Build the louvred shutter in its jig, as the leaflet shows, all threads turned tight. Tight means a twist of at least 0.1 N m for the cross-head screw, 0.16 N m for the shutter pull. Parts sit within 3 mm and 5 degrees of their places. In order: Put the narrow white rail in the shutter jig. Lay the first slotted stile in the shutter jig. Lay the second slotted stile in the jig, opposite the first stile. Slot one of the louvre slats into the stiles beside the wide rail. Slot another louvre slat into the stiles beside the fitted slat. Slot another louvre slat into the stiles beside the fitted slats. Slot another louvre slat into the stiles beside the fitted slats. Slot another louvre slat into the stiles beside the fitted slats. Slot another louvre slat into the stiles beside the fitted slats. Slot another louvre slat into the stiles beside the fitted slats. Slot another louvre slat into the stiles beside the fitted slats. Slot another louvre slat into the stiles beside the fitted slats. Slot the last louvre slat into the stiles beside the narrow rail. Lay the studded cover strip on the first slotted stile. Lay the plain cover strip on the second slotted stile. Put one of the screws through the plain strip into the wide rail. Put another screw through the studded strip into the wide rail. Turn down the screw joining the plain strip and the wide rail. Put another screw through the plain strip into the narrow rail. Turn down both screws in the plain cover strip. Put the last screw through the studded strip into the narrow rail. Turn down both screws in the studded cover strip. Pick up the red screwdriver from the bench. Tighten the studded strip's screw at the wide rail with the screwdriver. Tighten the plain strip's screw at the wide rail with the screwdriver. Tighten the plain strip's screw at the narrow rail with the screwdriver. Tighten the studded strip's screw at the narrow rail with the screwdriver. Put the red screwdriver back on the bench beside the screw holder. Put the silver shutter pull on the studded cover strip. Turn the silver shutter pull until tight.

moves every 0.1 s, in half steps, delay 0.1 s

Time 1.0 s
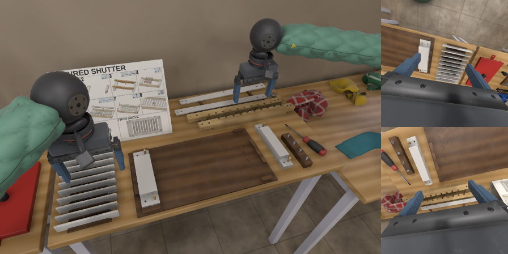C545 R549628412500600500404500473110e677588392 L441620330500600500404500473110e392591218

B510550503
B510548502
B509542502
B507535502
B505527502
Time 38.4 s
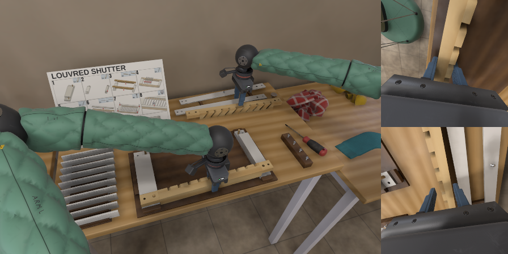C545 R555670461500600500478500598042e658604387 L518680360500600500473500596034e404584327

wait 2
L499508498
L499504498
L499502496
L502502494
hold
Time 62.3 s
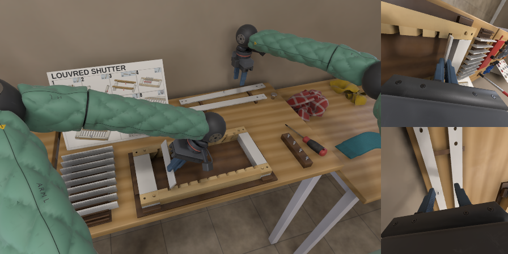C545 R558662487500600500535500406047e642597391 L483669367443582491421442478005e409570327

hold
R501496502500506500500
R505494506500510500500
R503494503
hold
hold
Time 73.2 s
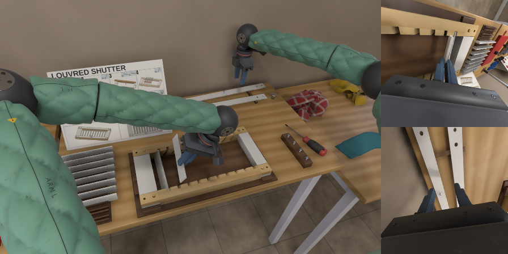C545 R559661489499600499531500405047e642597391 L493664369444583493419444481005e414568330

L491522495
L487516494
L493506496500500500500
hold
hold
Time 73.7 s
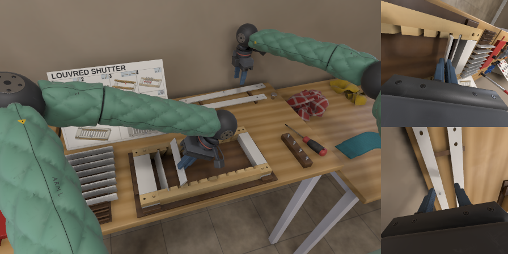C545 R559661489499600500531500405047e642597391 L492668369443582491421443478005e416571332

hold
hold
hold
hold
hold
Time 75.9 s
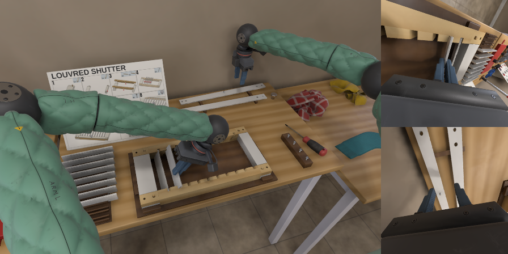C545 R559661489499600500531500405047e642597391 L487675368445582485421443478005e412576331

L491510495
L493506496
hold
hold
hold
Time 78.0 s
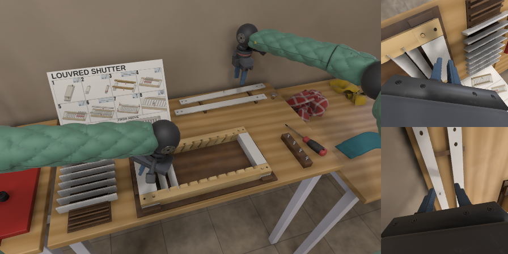C545 R559661489499600500531500405047e642597391 L460666360466593511412464531014e379575294

L410492467490552483500e429546358
L413494468490550485500e445546369
L412494466487550486500e455548376
L412492466487550488500e469542391
L412492466484550489500
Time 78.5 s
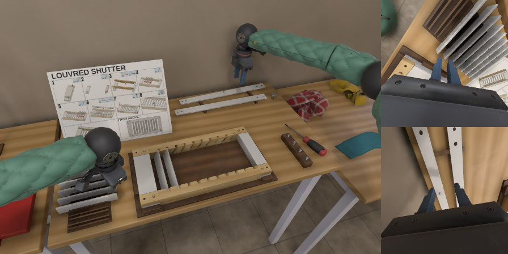C545 R558661488500600500531500405047e642598391 L436665351487598513432481571014e361587255

L418492466484548489500
L426492468486542492500
L435494473487536494500
L446502478488532497500
L461514482492524500500e500502494
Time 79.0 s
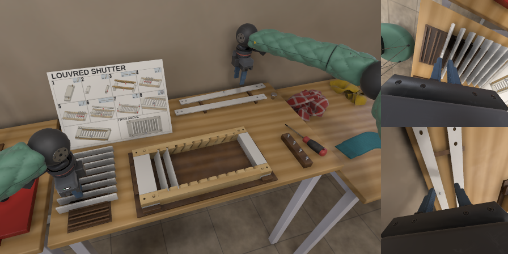C545 R558661488500600500531500405047e641598392 L415664343499600503464497593014e356597231

L477522487494514500503e500502506
L492522493498506499500e500502513
L499518498500502500500
hold
hold
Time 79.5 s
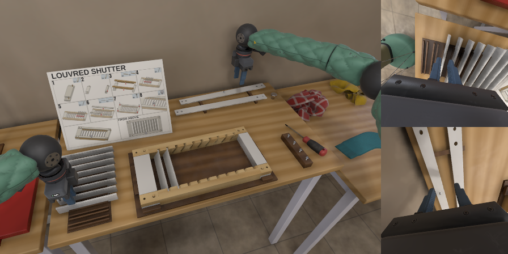C545 R558661488500600500531500405047e641598392 L410670341500600500473500596017e356599227

hold
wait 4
L506496500
hold
hold
hold
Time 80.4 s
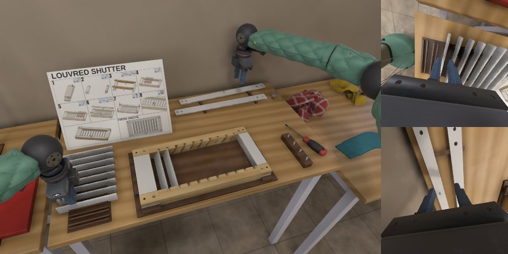C545 R558661488500600500531500405047e641598392 L411670342500600500473500596017e356599228

L502512499
L504528499
L504534499
L502530499
L502524499
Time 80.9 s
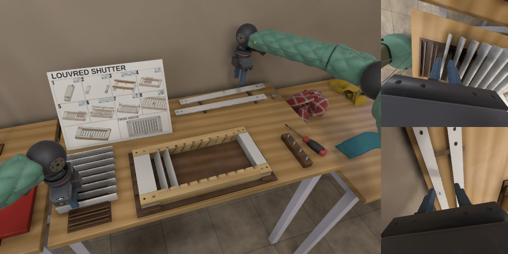C545 R558661489500600500531500405047e641598392 L411676342500600500473500596017e356600229

L502516499
hold
hold
hold
L502496499500500500483
hold
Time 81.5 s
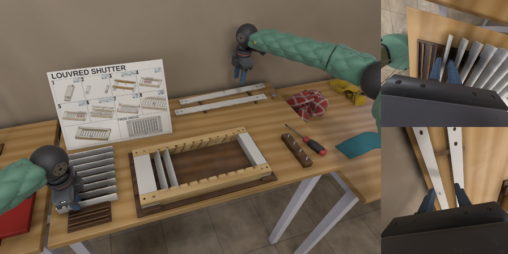C545 R558661488500600500531500405047e641598392 L411679342500600500473500596017e356601230

hold
hold
hold
hold
L502486499
L502464499
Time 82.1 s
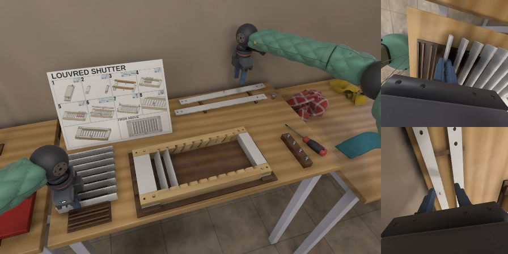C545 R558661488500600500531500405047e641598392 L411679342500600500473500596005e356601230

L508440500502498501500
L522422504504492501500e505472520
L540430512505482504500
L562458522509472505500
L574488526513466504500
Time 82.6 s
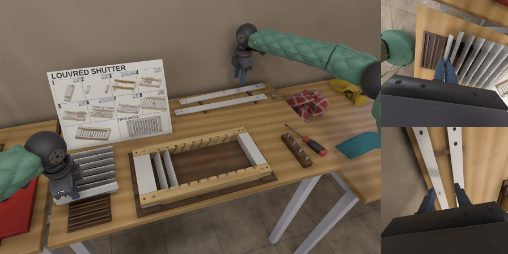C545 R558661488500600500531500405047e641598392 L415665343499600502466497594005e356597231

L579496527513464504500e511470576
L578498527513466506500e513466583
L578496527512464508500e517466592
L578496525512464508500e525466601
L576496524512466508500e532464605
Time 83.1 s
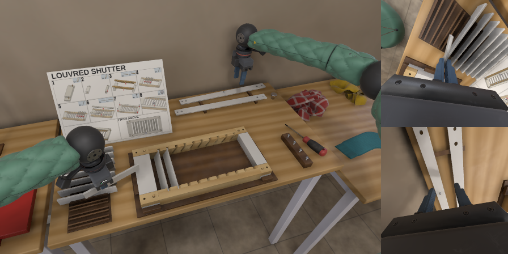C545 R558661489500600500531500405047e641598392 L435664351491599512439485578005e359589249

L578496525512464508500e538462611
L576496524512464510500
L574498524509464511500
L574496524509464511500
L575496522507466510500e565470619
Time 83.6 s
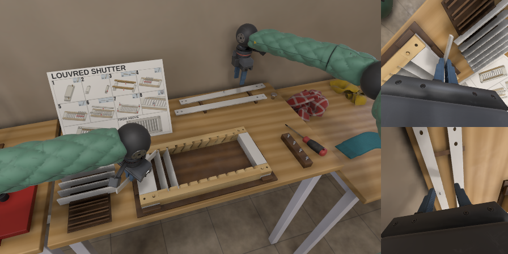C545 R558661489500600500531500405047e641598392 L455664358477596517419472552005e369579276

L577496523507464510500e577470623
L577496523507464512500e582474620
L575496520506464514500e587482615
L572496519504464514500e589488607
L572494519504464514500e592488600
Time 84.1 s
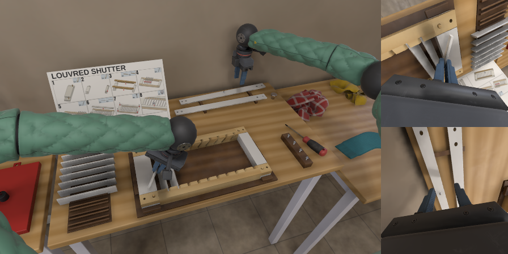C545 R559661489499600499531500405047e642598392 L474664364461591513411459521005e389570306

L572496519502466513500e595494595
L572498519502466513500e595502588
L570496518502466513500e593506579
L564496515501468511500e587508567
L551502511500472508500
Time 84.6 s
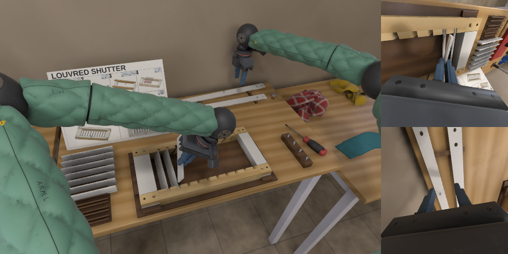C545 R559661489499600499531500405047e642597391 L494663370447585500415448492005e414567329

L532512505500478508500
L508520500501488504500
L493522496
L487516494500498500500
hold
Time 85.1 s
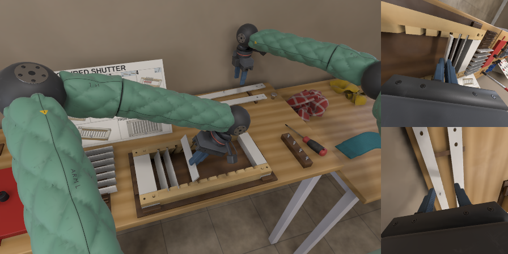C545 R559661489499600499531500405047e642597391 L501667372443582491421443478005e424569337

hold
hold
hold
hold
hold
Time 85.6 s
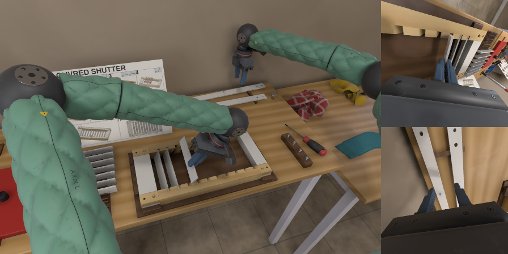C545 R559661489499600499531500405047e642597391 L500668372443582490421443478005e424570337

hold
hold
L497498497
L495498496
hold
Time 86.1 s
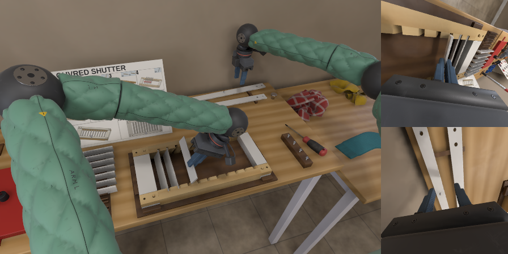C545 R559661489499600499531500405047e642597391 L500669372443582490421443478005e424570337

hold
hold
L495504496
L489510495
L489510495
L493506494
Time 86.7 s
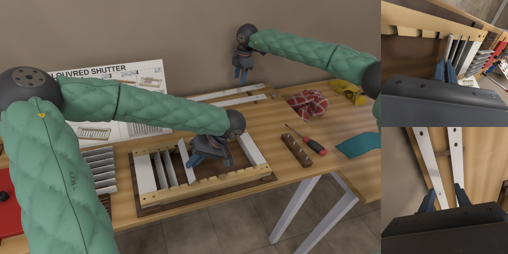C545 R559661489499600499531500405047e642597391 L498670371443582490421443478005e422571337

L496504493
L496504493
L493504494498498499500
L493508494496496499500
L489512495494496498500
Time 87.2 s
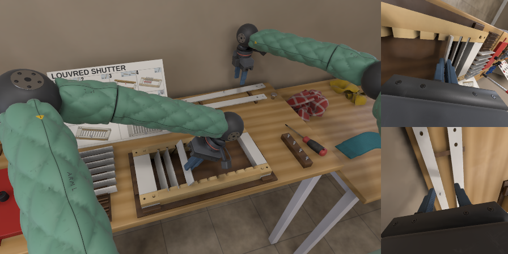C545 R559661489499600499531500405047e642597391 L497672371443582489421443478005e421572336

L487516494494498498500
L485516494496498499500
L485516495496498499500
L487516496498498499500
L489512495
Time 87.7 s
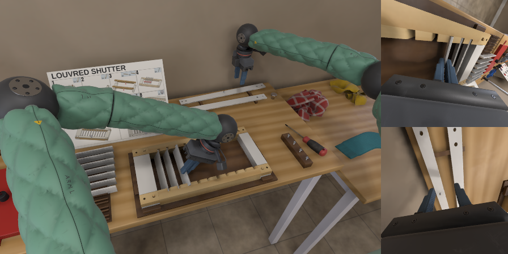C545 R559661489499600500531500405047e642597391 L494677370445582484421443478005e419576336

L495506496
hold
hold
hold
L499496498500500500510
L499496498500500500509
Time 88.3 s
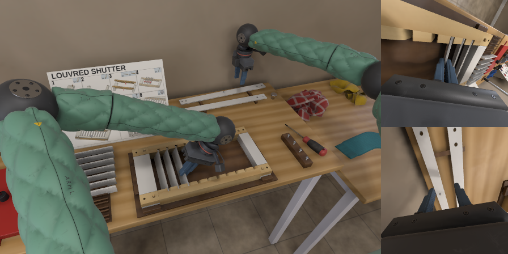C545 R559661489499600499531500405047e642597391 L493678370445582484421442478005e418577336

L499498498
hold
L506488500e508500507
L518470503e515486506
L518454503501506496500
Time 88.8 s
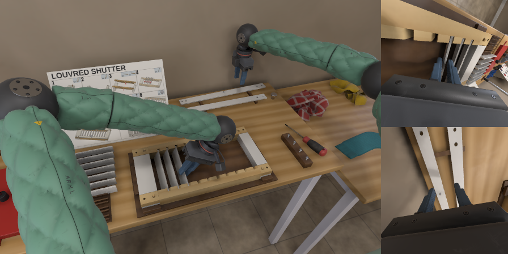C545 R559661489499600499531500405047e642597391 L494677370445582484421442478014e419576336

L504444501502514494500
L468452495503526490500
L430476484503540484500
L402490478501548482500e387508408
L395494475499550481500e382514392
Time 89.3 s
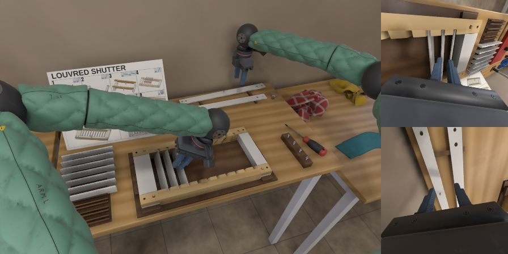C545 R559661489499600499531500405047e641597391 L486667369451587498413451497014e409571326

L399494476497550480500e381524380
L400494477495550480500e390536372
L399494477493550481500e396538363
L400494473492550483500e408542360
L400494471490550483500e423544363
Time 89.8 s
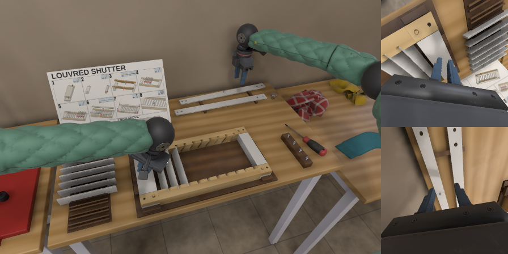C545 R559661489499600500531500405047e642597391 L459666363471595513414468540014e377576291

L398492472488552484500e434548364
L396492472487552486500e449548375
L398494470487552488500e460546386
L405492470486550490500e473538407
L410492472484546491500e483532430
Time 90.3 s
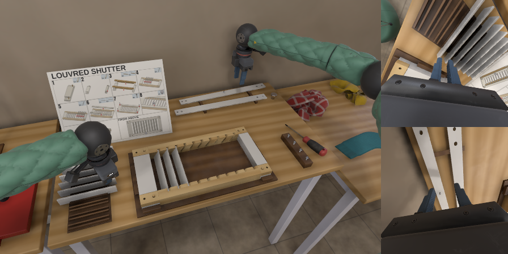C545 R558661488500600500531500405047e642598392 L431665355491599512439485578014e360588253

L416492473486542492500e490526447
L426494476487538494500e494518463
L443502481488530497500
L456514485492522498500
L474522490494514500503
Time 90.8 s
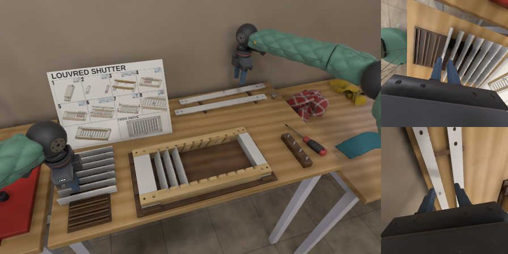C545 R558661488500600500531500405047e641598392 L411665350500600501468499595014e357595235

L489524495498506501500
L501516498
hold
hold
hold
hold
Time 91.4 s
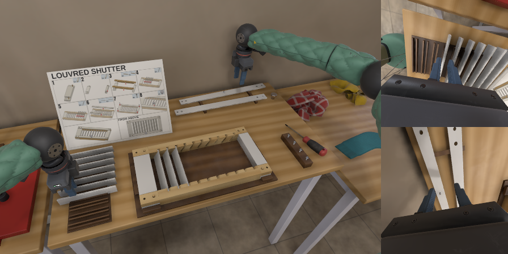C545 R558661488500600500531500405047e641597392 L408670349500600500473500596017e356597234

L502498499
hold
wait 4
L504494499
L506494500
hold
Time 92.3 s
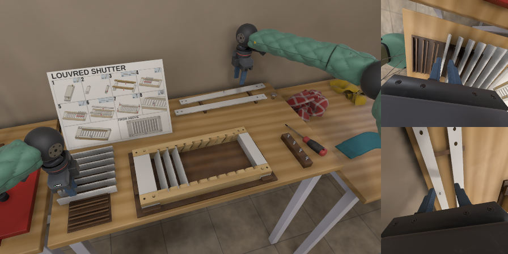C545 R558661488500600500531500405047e641597392 L409670349500600500473500596017e356597234

hold
hold
L501512498
L502528499
L502534499
L502530501
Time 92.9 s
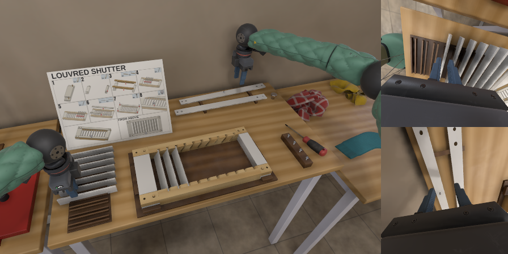C545 R558661488500600500531500405047e641597392 L409673349500600500473500596017e356598235

L502524499e501498519
L502516499
L502506499
hold
hold
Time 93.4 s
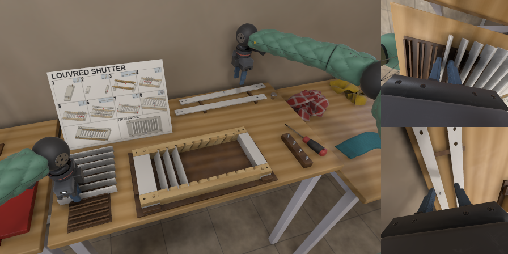C545 R558661488500600500531500405047e641598392 L409680349500600500473500596017e356599236

hold
L502496499500500500483
hold
hold
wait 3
L502484499
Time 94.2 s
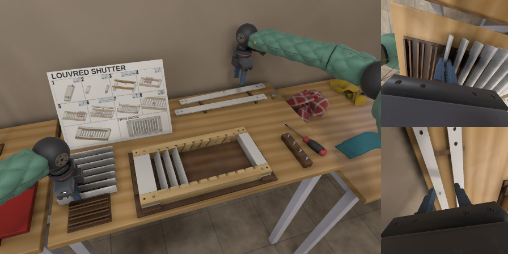C545 R558661488500600500531500405047e641598392 L409680349500600500473500596005e356599236

L502462499
L508438500502498501500
L522422504504492501500e505474518
L545432511506482502500e506468531
L568462518510474503500e508470550
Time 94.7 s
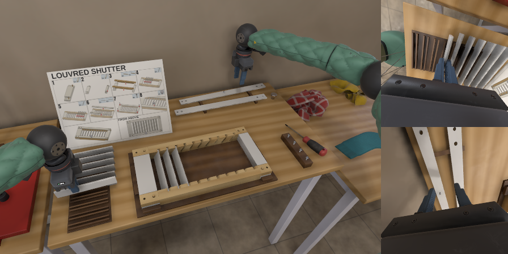C545 R558661488500600500531500405047e641598392 L412667350499600502468498595005e357596235

L583488522512468503500
L588496526513464506500
L587498523513464506500
L586496521513464506500e522468588
L586496521514464508500e530462598
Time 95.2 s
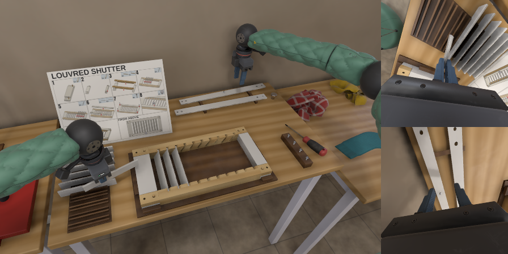C545 R558661489500600499531500405047e641598392 L435664357491599512439485578005e360587254

L586494521512464510500e534464606
L584496520510464507500e541470610
L586496521510464509500e549468617
L584496520509466511500e557468619
L584496520509464511500e570470625
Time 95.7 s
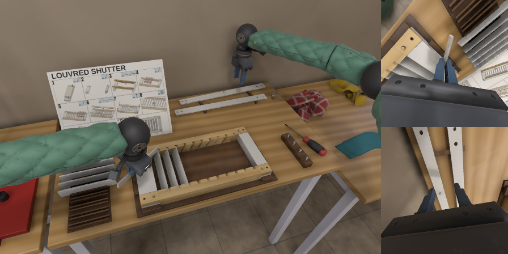C545 R558661489500600500531500405047e641597392 L455664362479596517421473555005e369579275

L584496520509464511500e575472622
L580498517507464510500e582480618
L580496517507464512500e587482615
L583496516507466512500e595482611
L583496516504466514500
